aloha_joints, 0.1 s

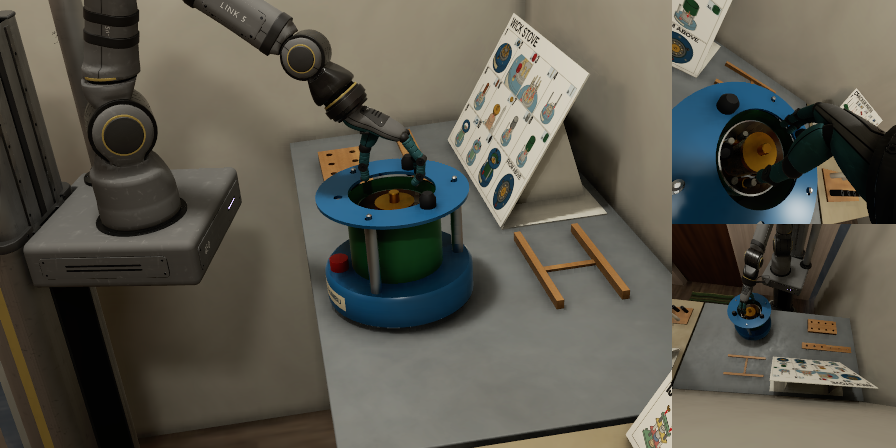R joints -26 3 -32 124 -8 17 12, 480 -40 203, 0 0 -100, 98 -20 0, 67, tips 12 0 105, 20 79 106, 5 79 105. Torso joints 567. Base. Camera 616 -1187 734, -17 87 -46, 98 14 -10
[-0.455, 0.048, -0.564, 2.165, -0.133, 0.295, 0.218, 0.83, 0.012, 0.000, 0.105, 0.020, 0.079, 0.106, 0.005, 0.079, 0.105, 0.567, 0.000, 0.000, 0.000]

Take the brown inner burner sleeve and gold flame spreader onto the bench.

[-0.448, 0.047, -0.560, 2.165, -0.109, 0.294, 0.185, 0.83, 0.013, 0.000, 0.105, 0.020, 0.079, 0.106, 0.005, 0.080, 0.105, 0.567, 0.000, 0.000, 0.000]
